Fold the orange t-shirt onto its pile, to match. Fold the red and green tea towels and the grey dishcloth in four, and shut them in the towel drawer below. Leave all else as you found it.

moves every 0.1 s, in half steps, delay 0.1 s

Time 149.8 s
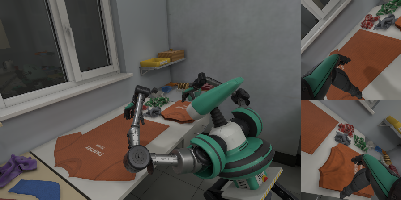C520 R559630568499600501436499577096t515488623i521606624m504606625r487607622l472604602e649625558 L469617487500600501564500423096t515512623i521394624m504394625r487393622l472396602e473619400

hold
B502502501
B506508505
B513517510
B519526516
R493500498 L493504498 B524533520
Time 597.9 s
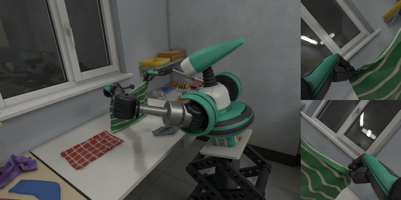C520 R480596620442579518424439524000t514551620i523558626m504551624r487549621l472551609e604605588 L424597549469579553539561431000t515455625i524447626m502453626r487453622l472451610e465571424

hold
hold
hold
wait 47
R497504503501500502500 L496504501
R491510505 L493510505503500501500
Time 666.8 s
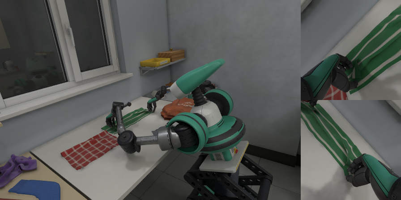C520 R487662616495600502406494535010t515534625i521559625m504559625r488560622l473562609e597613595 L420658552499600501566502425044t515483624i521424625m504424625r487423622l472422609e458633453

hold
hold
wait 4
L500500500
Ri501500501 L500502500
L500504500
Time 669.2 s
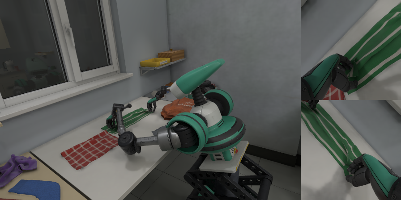C520 R487662616495600502406495535010t515534625i521559625m504560625r488560622l473562609e597613595 L420661552499600501566501425044t515483624i521424625m504424625r487423622l472422609e458634453

hold
L500504500
L502504499
L502504499
Rm499500500 L500502500
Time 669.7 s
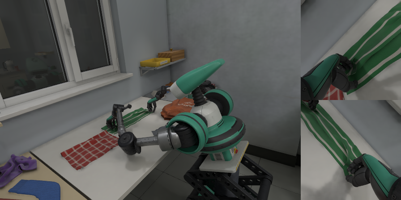C520 R487662616495600502406495535010t515534625i521559625m504560625r488560622l473562609e597613595 L420662552499600501566502425044t515483624i521424625m504424625r487423622l472422609e458635453

R500500500 L500500500
hold
hold
Ri499500500m501500500
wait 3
L500496500t500499500i500501500m500501500r500504500l500503500
R500502500 L498494501t500493500i500503500m500502500r500506500l500505500
Ri501501500 L499494503t500498500i500502500r500502500l500502500
L499496503t500497500i500502500r500504500l500504500
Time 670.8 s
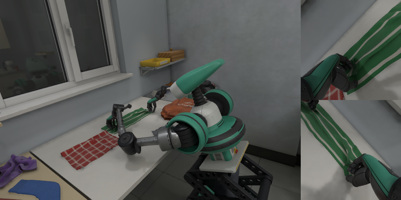C520 R487662616495600502406495535010t515534625i520559625m504559625r488560622l473562609e597613595 L420661552499600501566502425039t515479624i521425625m504425625r487428622l472425609e458634453

L499498503t501489498i500507499m500504499r500504500l500504500
L496498501t500496500i500505500m500505500
Rt500500499 Lt500497500i500504500m500505500l500502500
L499498503t499499501i500503500m500504500r500503500l500503500
Rm500500501 Lt500501500i499500500m500501500r500503500l500504500
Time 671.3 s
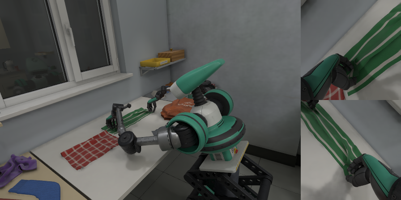C520 R487662616495600502406495535010t515534624i521559625m504559625r488560622l473562609e597613595 L420661552499600501566501425028t516474624i521431625m504431625r487432622l472429609e458634454

L499500503t500493498i500504499m500502499r500504500l500504500
Ri500500501 Lt500499500i500501500m500502500l500502500
Rt500500501 L498500501t500498501i500503501m500504501r500504500l500504500
L499498503i500502501m500504501
L497498503t500497500i500504500m500505500r500504500l500505500
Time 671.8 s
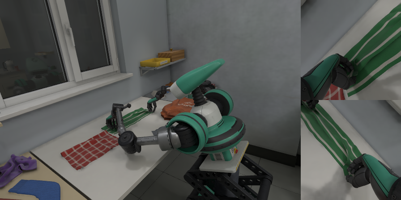C520 R487662616495600502406495535010t515534624i521559626m504559626r488560622l473562609e597613595 L419661553499600501566501425021t515471624i521434626m504434626r487437622l472435609e458634455

Rm499501500 Lt500495500i500506500m500506500
L499500503t500495500i500506500m500506500r500504500l501504500
Lt500496500i500505500m500505500
Rm500501500 L499500503t500496500i500506500m500506500r500505500l500504500
Ri499501499 Lt500495500i500506500m500506500r500506500l500505500
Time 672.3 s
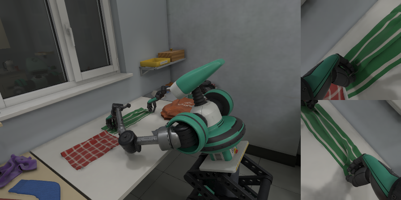C520 R487662616495600502406495535010t515534625i521559626m503559625r488560622l473562609e597613595 L419661554499600501566501425008t515465624i521442626m504443626r487443622l473441609e459634455

L498498501i500506500m500506500r500506500l500505500
L498498501t500495500i500507499m500506499r501506500l500505500
Ri500501500m501501500 Lt499495500i500507499m500506500r501506500l500505500
Lt499494500l500505500
Lt500493499
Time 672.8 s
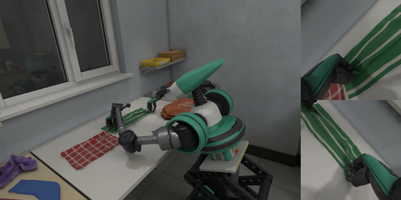C520 R487662616495600502406495535010t515534625i520560625m504560625r488560622l473562609e597613595 L419661554499600501566502425000t515462626i521449626m504451626r488452622l472449609e459633456

Ri501500501 Lt501484494i499509497m500504497
Rt500500499m500501501 Lt503473488i498515494m501508495
Lt504465483i497519491m501510494
hold
hold
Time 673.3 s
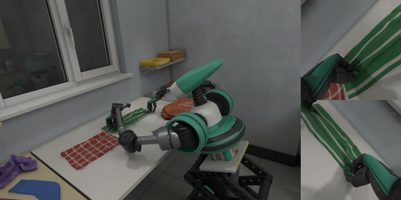C520 R487662616495600502406495535010t515535624i521559626m504560625r488560622l473562609e597613595 L419661554499600501566502425000t515460625i522450626m503453626r488453622l472451609e459633456

Rt500500501
Rm499500501
hold
Ri500501500m499500500 L499498498501504502500
L499494496503508501500
L498488494503514503500
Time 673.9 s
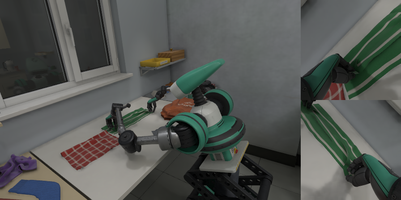C520 R487662616495600502406495535010t515535625i521559625m503559625r488560622l473562609e597613595 L418660554499600502564502424000t515459625i523450626m502453625r488453622l472451609e458634455

Rm500501500 L500484494506518504500
L499482492506522504500
L498484488506526504500
L498486488508528503500
Rt500499500m501500501 L499490485508528503500
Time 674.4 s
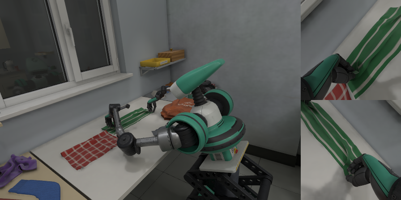C520 R487662616495600502406495535010t515535625i521559625m503559625r488560622l473562609e597613595 L418656551495600508547509412000t515459625i523450626m502453625r488453622l472451609e457634449

Rt499499500 L499490485508526503500
Rt499499499 L498492484507526502500
Rt500500499m500501500 L500494483507528502500
L499496481507528502500
L499496481507528502500
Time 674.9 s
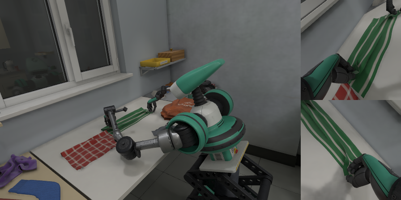C520 R487662616495600502406495535010t515534624i521559625m504559625r488560622l473562609e597613595 L418654548495599516524516404000t515459625i523450625m502453625r488453622l472451609e457636444

Rt500500501 L499496481506528500500
L499498481506528500500
L502500482506528500500
Ri499500500 L502500482506528500500
L500500483506528498500
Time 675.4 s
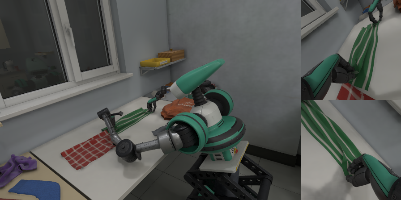C520 R487662616495600502406495535010t515534625i521559625m504559625r488560622l473562609e597613595 L418654543499598522500522402000t515458625i522451625m502453625r488453622l472451609e457638441

L500502483506528498500
L502504482506528498500
Rt500500499 L501502485504524499500
Ri501500500 L501504487504522499500
L500502489502516499500
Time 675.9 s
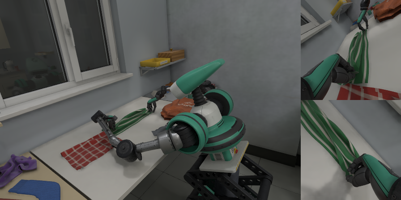C520 R487662616495600502406495535010t515534624i520559625m504560625r488560622l473562609e597613595 L418654539506596526478527406000t514458625i522451625m502453625r488453622l472451609e457638443

L501502491502512499500
hold
Ri500501500m499500500
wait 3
Rt500500501m500499501
L500500500
L503504501
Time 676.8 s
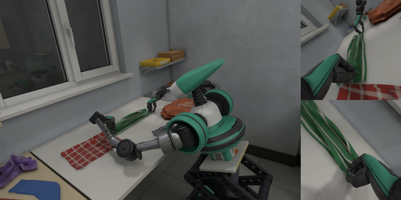C520 R487662616495600502406495535010t515534625i521559625m503559626r488560622l473562609e597613595 L418655538507596527473528408000t514458625i522451625m502453625r488453622l472451609e457638444

Ri500501501 L507508502498500501500
Rm501500500 L511510502496498501500e498500490
L514512503496496501500
L514512503
L512514504497498499500
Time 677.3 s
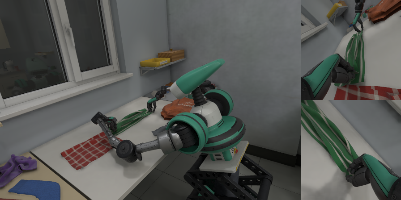C520 R487662616495600502406495535010t515534625i521559626m504559626r488560622l473562609e597613595 L421658539506597525475525407000t514458625i522451625m502453625r488453622l472451609e458639441

L510510503497498499500
Ri500500499m500501500
hold
L500500500
Rm499501500
hold
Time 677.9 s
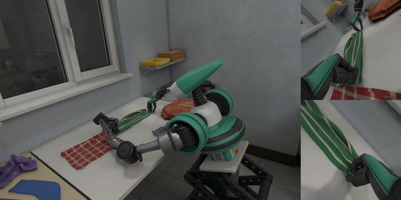C520 R487662616495600502406495535010t515534625i521559625m504560625r488560622l473562609e597613595 L422659539506597524476524406000t514458625i522451625m502453625r488453622l472451609e458640441

hold
Ri500500501
R500500500t501499499l500501500 Lt504473487i497515493m502506496r499498500l500498500
R500496500 Lt502488494i498503498m501497499r499494500l499493501
R500490500501500502500t500498500i500502500m500502500r500502500l500502500 L501496497500498500500t501497498i499497500m501496500r500499498l500495500
R500482500 L500490496500496500500t501509500i500491500m500490500r500488500l500491500
R502476499t500497501i500503500m501503500r500503500l500503500 L500480489500494500500t502504500i500496499m501494500r500494500l501496499
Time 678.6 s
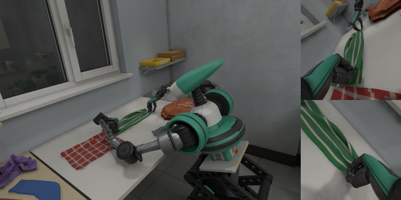C520 R487660616494600502407494535013t515533624i521561626m503561625r488562622l473564609e597613595 L422658539506597524477524406000t514459624i521445626m503447625r487449621l472445609e458640440

R502472499501500504500t500498500l500502500 L501472487501490502500t501510501i500492499m502489500r500489501l500493500
R500472500t500497500i500503500m500503500r500503500l500503500 L499468487501486502500t500504500i500497500m501496500r500496500l500496500
R500472500501500504500 L498468494500482500500t500508500i500492500m500492500r500492500l500492500
R500472500501500504500t500496500i500504500m500503500r500503500l500503500 L494468500500478500500t500504500i500496500m500497500r500496500
R498472501501500504500 L493470505502474499500t500509500i500492500m500492500r500491500l500491500
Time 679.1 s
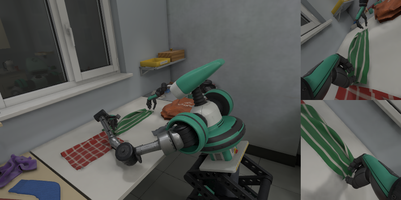C520 R487653616492600503407491535021t515529625i521565626m504565625r488565622l472567610e598611595 L422651537502597524490524404019t515470624i521436625m504436625r487436621l472434609e457638436

R495472504502500506500t500496500i500504500m500503500r500503500l500503500 L491470505503472501500t500504500i500496500m500497500r500496500l500496500
R491472505502502506500i500502500 L488470509503470501500t500507500i500493500m500493500r500493500l500493500
R490474508502502506500t500497500i500503500m500504500r500504500l500504500 L487474511503468501500t500503500i500497500m500497500r500497500l500496500
R488474509502502506500 L488478513504468500500t500505500i500495500m500495500r500495500l500495500
R489476511502504506500t500496500i500504500m500504500r500504500l500504500 L488484513503468501500t500504500i500496500m500496500r500496500l500496500
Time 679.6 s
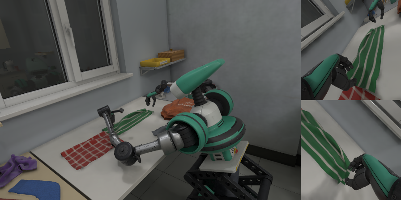C520 R485647618487599505408486536030t515524624i521569626m504570625r488570622l472572610e598610595 L418644539495596526516527405033t515477624i521429625m504429625r487428621l472426609e456636434

R487478511502504506500t500497500 L488488513503470501500t500504500e496488501
R487484511502504506500t500496500i500503500m500503500r500503500l500503500 L487490516503470501500t500503500i500498500m500498500r500498500l500498500
R487488509502504506500t500498500 L482492515503470501500m500499500
R485490510504504505500t500497500i500502500m500502500r500503500l500503500e493492498 L482494520500472500500i500499500m500499500r500499500l500499500
R483492513504506505500i500502500e487490499 L480496521500472500500m500499500
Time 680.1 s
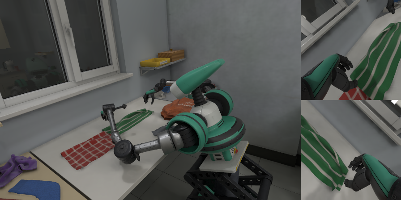C520 R481642621483598507410481539038t515520624i521573626m504574625r488574622l472576610e595609595 L414642543489596525541528413041t515481624i521425625m504425625r487425621l472423609e456634436

R482492514503506507500t500498500i500502500m500502500r500502500l500502500 L481496522500472500500t500501500i500499500m500499500r500499500l500499500
R483496511502506506500i500502500 L480496521499474503500m500499500
R485498510502506506500t500498500m500502500r500501500l500501500 L484498519499480503500
R488498509 L488498513501486502500
R493498505501502502500 L492498507500490500500
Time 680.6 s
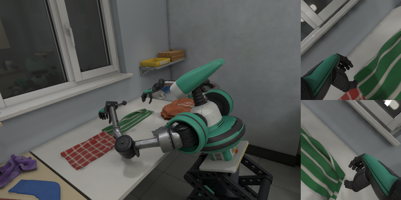C520 R477641624478597510413476543044t514518624i521576626m504576625r488576622l472578610e592609595 L409641548484596522557528423043t515482624i521424625m504424625r487424621l472422609e456633443

hold
hold
hold
hold
R502504495500502500500t501502500i500498500m500498500r500498500l500499500
R502510489499504498500t501506499i500496499r500494500l500494500
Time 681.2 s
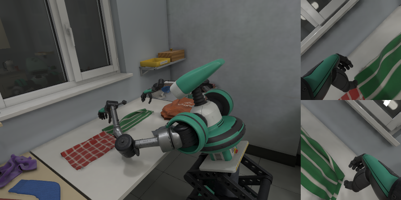C520 R476642624478597510413476543044t515517624i521576626m504576625r488576622l472578610e592609595 L409641549483596522559528424043t515482624i521424625m504424625r487424621l472422609e456632444

R502518482499506496500t500503500i500497500m500498500r500498500l500499500
R500524478498508494500t500507500i500495500m500493500r500494500l500495500
R501530476497510493500t500503500i500496500m500495500r500494500l500496500
R500536477497512493500t500506500i500493500m500493500r500492500l500494500
R499540481496512495500t500509500m500495500r500494500l500491500
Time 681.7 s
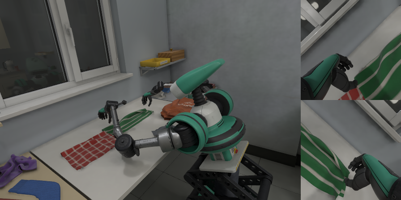C520 R477649618484598510416481550029t515525624i521569625m504569625r488567622l472571610e591609595 L409641549483596522559527424043t515482624i521424625m504424625r487424621l472422609e456632444

R499544485496512495500t500510500i500493500m500493500r500494500
R498546488498510494500t500509500i500495500r500494500l500494499e485504499
R495544491498510494500t500503500i500494500m500495500r500494500l501494499e482502498
R487530501t500503500i500495500m500495500r500495500
R478518510500504500500t500502500i500495500m500495500l500497500
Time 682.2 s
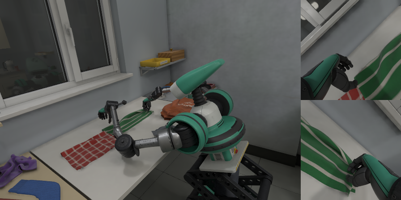C520 R475659616489599508420486558010t515535624i521560626m504560625r488558622l473560609e587611594 L409641549483596522559528424043t515482624i521424625m504424625r487424621l472422609e456632444

R472508522503502503500t500505498i500497499m500499499r500496500l500496500
R466502528504500505500t501513495i499493497m500497498r500496500l500496500
R467500530505500507500t502519493i499490496m500496498l500496500
R466500528505500509500
R468498529505500509500m500496499
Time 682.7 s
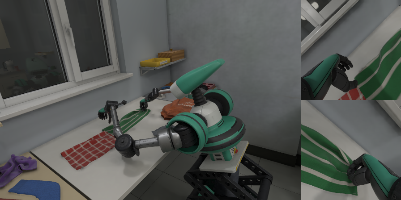C520 R467661623484598511421481558000t515546621i521554624m504556624r488553622l472555609e579613593 L409641549483596522559527424043t515482624i521424625m504424625r487424621l472422609e456632444

R468498529507500508500t502509496m500498499
R467498530508500510500t501506497i500494498r500499500
R465498531509500512500t501504499i500495499m500499500l500499500e471504492
R464498533509500512500t501502500i500496499
R462494534509500513500t501501500i500497499
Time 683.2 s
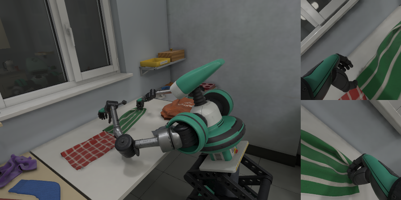C520 R457660631476596517423471557000t515546622i521554625m504555624r488552622l472554609e571615591 L409641549483596522559528424043t515482624i521424625m504424625r487424621l472422609e456632444

R468494527509500513500t501500500r500499500l500499500
R479488519509500512500t501499500i500498499m500501500
R491476510507500508500t501498501i499499500m500501501r500501500l500501500
R498462507505498507500t500494502i500503500m500503501r500505500l500505500
R501452504504496505500t500491502i500505500m500504501r500507499l500506500
